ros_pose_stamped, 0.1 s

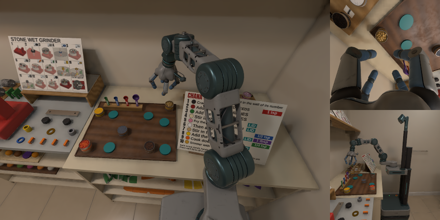R 657 237 1045, 16 17 -97, -19 97 14, 68, tips 0 -43 157, 44 0 157, 0 43 157, -43 0 157. Base. Head 5 48. Camera 19 170 1566, 67 6 -74, 9 -100 0
pose: {position: {x: 0.6570, y: 0.2374, z: 1.0454}, orientation: {x: -0.088, y: 0.989, z: 0.079, w: 0.087}}
gripper: {position: 0.0676}
thumb: {thumb_x: 0.0000, thumb_y: -0.0432, thumb_z: 0.1570}
index: {index_x: 0.0436, index_y: 0.0000, index_z: 0.1573}
middle: {middle_x: 0.0000, middle_y: 0.0435, middle_z: 0.1572}
ring: {ring_x: -0.0432, ring_y: 0.0000, ring_z: 0.1572}
base: {forward: 0.0000, left: 0.0000, turn_left: 0.000}
head: {pan: 0.089, tilt: 0.837}

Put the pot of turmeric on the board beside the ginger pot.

pose: {position: {x: 0.6453, y: 0.2939, z: 1.0474}, orientation: {x: -0.101, y: 0.986, z: 0.084, w: 0.099}}
gripper: {position: 0.0677}
thumb: {thumb_x: 0.0000, thumb_y: -0.0431, thumb_z: 0.1571}
index: {index_x: 0.0431, index_y: 0.0000, index_z: 0.1572}
middle: {middle_x: 0.0000, middle_y: 0.0436, middle_z: 0.1572}
ring: {ring_x: -0.0433, ring_y: 0.0000, ring_z: 0.1572}
head: {pan: 0.087, tilt: 0.836}
